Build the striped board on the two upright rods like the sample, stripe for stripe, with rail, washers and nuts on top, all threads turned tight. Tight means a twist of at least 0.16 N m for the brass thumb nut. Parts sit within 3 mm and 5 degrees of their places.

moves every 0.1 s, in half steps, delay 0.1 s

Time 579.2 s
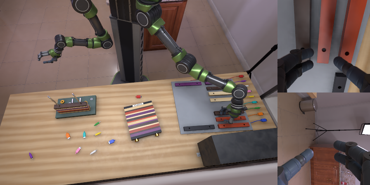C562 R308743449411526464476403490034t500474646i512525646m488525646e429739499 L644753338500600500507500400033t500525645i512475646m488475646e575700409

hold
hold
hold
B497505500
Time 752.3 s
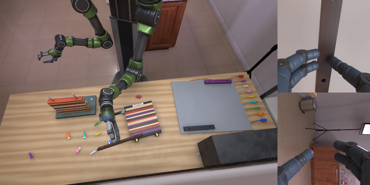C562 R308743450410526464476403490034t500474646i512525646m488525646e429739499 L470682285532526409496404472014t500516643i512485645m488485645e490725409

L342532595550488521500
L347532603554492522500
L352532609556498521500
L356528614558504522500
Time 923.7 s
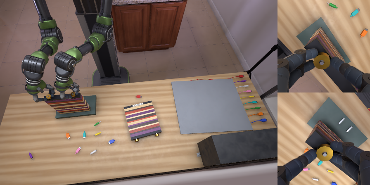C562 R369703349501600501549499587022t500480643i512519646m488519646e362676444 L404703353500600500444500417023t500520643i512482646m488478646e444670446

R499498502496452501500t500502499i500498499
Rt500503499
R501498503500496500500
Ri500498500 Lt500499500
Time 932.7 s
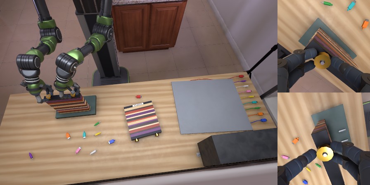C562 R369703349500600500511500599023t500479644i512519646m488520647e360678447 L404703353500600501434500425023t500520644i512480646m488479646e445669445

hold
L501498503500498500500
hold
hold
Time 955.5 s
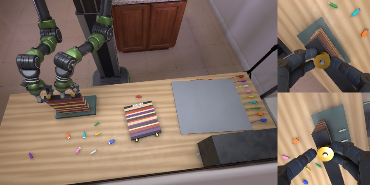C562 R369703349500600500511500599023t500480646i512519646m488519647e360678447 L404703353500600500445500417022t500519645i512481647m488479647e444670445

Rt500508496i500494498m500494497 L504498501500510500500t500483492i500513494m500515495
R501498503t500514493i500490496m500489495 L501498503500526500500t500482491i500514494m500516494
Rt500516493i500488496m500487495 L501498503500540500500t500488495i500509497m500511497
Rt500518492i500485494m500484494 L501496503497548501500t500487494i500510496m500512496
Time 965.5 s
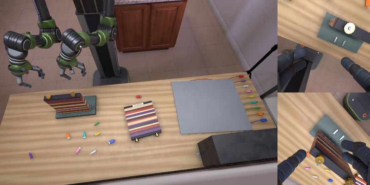C562 R357682364501600500559500581059t500461646i512537646m488538647e359678447 L412682372500600500409500458059t500538645i512462646m488462646e449673449

R498496506
hold
hold
hold
hold
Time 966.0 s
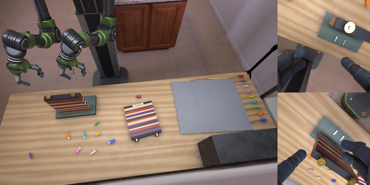C562 R356682365501600500563499578059t500461646i512537646m488538647e359678447 L412681372500600500409500458059t500538645i512462646m488462646e449673449

hold
L502500501
hold
hold
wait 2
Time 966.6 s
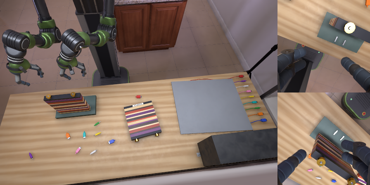C562 R356682365501600500562499578059t500461646i512537646m488538647e359678447 L412682372500600500409500458059t500538645i512462646m488462646e449673449

hold
hold
hold
hold
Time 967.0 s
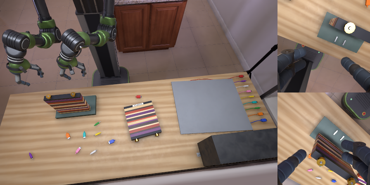C562 R356682365501600500562499578059t500461646i512537646m488538647e359678447 L412682372500600500409500458059t500538645i512462646m488462646e449673449

hold
hold
hold
hold
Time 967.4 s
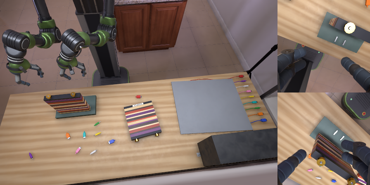C562 R356682365501600500562499578059t500461646i512537646m488538647e359678447 L412682372500600500409500458059t500538645i512462646m488462646e449673449

done
